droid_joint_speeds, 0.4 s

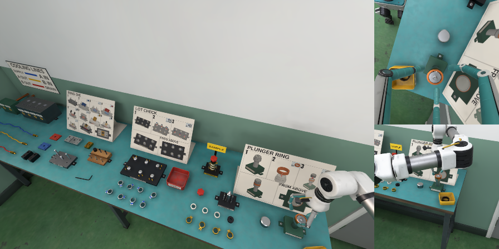R joints -36 102 44 92 -82 91 -147, 479 -483 149, 0 0 -100, 92 -38 0, 64, tips 0 -39 199, 33 19 199, -34 19 199. Torso joints 283. Base. Camera 139 -7 1013, 72 5 -69, 6 -100 -1

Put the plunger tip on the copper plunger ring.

[-0.18, 0.26, 0.03, 0.29, 0.11, -0.25, 0.25, 0.63, 0.000, 0.000, 0.000, 0.000, 0.000, 0.000, 0.000, 0.000, 0.000, 0.000, 0.000, 0.000, 0.000]
